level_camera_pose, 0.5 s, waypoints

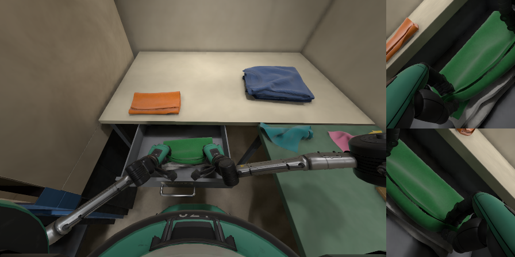R 66 579 256, -3 99 15, -23 -16 96, 5, tips 17 39 123, 22 59 126, 5 59 125, -12 53 122, -27 54 109. L -122 577 253, 4 99 15, -24 15 -96, 3, tips 16 -41 123, 20 -59 125, 5 -58 125, -12 -52 122, -28 -54 109. Base. Head 0 49. Camera 1334, 0 80 60, 100 0 0
R517645314497599515477484596005t500500500i500500500m500500500r500500500l500500500 L469644313504599515476515404003t500500500i500500500m500500500r500500500l500500500 B500500500 E500500

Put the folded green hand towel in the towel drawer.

R517645313498599512477488597020t497491501i499504500m499505500r500509499l499510500 L469644312503599512476512404020t499512501i502495500m500494500r500490500l500489500
